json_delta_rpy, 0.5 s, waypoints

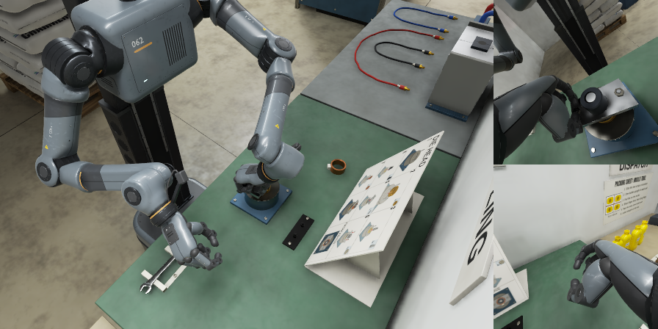R 570 -282 184, 51 50 -70, 71 -70 1, 9, tips 17 28 108, 26 64 109, 6 44 75, -13 40 66. L 478 -44 91, 1 2 -100, 97 24 2, 1, tips 17 -33 108, 25 -57 109, 6 -44 69, -13 -40 62. Base. Camera 871 -518 918, -43 49 -76, 78 63 -3

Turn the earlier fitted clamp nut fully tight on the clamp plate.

{"right": {"position": {"x": 0.3, "y": -0.3, "z": -0.8}, "grip": 0.09, "thumb": {"thumb_x": 0.1, "thumb_y": 0.2, "thumb_z": -0.1}, "index": {"index_x": -0.4, "index_y": 0.1, "index_z": -0.1}, "middle": {"middle_x": 0.0, "middle_y": 0.6, "middle_z": -0.4}, "ring": {"ring_x": 0.0, "ring_y": 0.0, "ring_z": 0.1}}, "left": {"position": {"x": -0.2, "y": 0.1, "z": -3.2}, "rotation": {"roll": 0.1, "pitch": 0.3, "yaw": -15.6}, "grip": 0.00, "thumb": {"thumb_x": 4.2, "thumb_y": -21.8, "thumb_z": -12.3}, "index": {"index_x": -1.0, "index_y": 20.8, "index_z": -15.4}, "middle": {"middle_x": 0.0, "middle_y": 0.0, "middle_z": -4.9}, "ring": {"ring_x": 0.0, "ring_y": -1.0, "ring_z": -3.9}}}
